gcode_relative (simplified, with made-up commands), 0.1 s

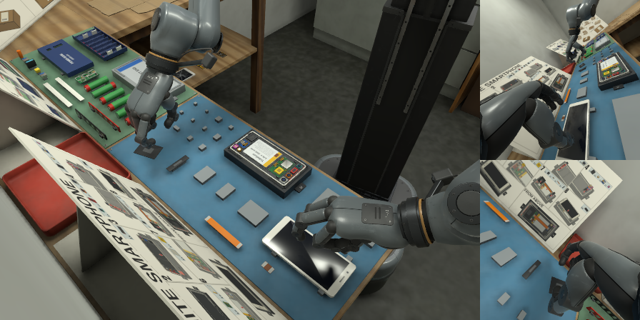R 524 -395 57, 0 1 -100, 99 -11 0, 25, tips 17 18 107, 27 75 109, 6 44 75, -13 40 66. L 596 -2 74, 10 -33 -94, -25 91 -34, 60, tips 17 -8 124, 27 -84 125, 6 -85 124, -13 -41 67. Camera 934 34 604, -58 -33 -74, -49 87 -1

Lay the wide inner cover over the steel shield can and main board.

T1 G91 G1 X2.2 Y-9.4 Z-9.5 A-0.1 B0.3 C1.1 S25.9
T2 G91 G1 X0.0 Y0.0 Z0.0 A0.0 B0.0 C0.0 S60.4
